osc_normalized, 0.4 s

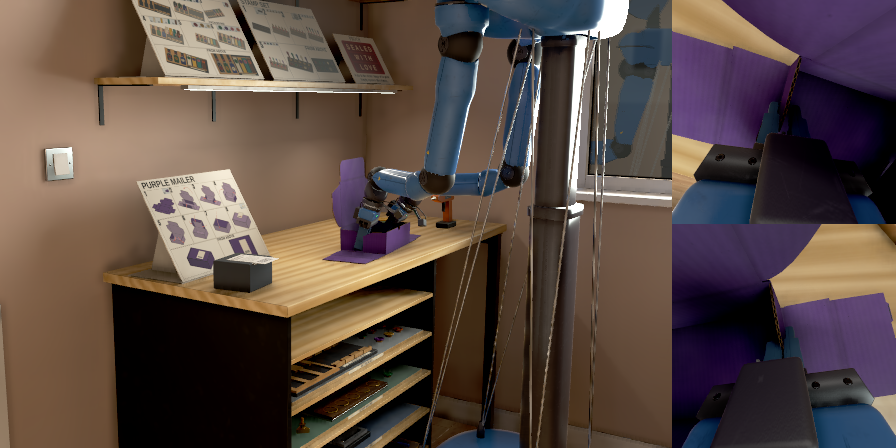R 551 -166 29, 62 13 -77, 21 -98 0, 6. L 495 50 27, 26 9 -96, 33 -95 0, 18. Base. Camera -870 2056 493, 58 -80 -16, -81 -59 1

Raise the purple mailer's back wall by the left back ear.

[0.000, 0.000, 0.000, 0.000, 0.000, 0.000, 0.99, -0.051, 0.152, 0.417, -0.047, 0.135, -0.177, 1.00, 0.000, 0.000, 0.000]
